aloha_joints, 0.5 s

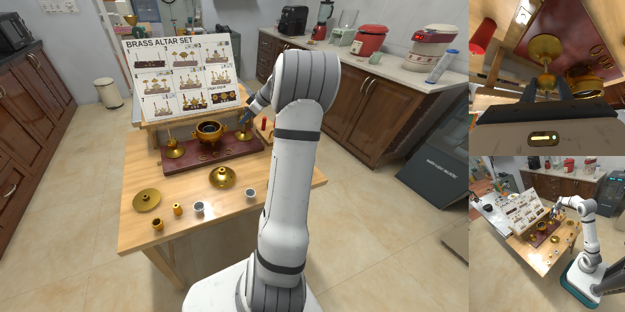R joints 31 25 91 39 60 87, 628 -196 120, 42 39 -82, -68 73 0, 40. Torso joints 273. Base. Head -23 43. Camera 0 118 550, 67 -29 -68, -39 -92 0
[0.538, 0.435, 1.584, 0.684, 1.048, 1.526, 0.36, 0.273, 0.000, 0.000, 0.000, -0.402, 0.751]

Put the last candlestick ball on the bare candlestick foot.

[0.539, 0.471, 1.640, 0.720, 0.979, 1.456, 0.49, 0.273, 0.000, 0.000, 0.000, -0.402, 0.751]
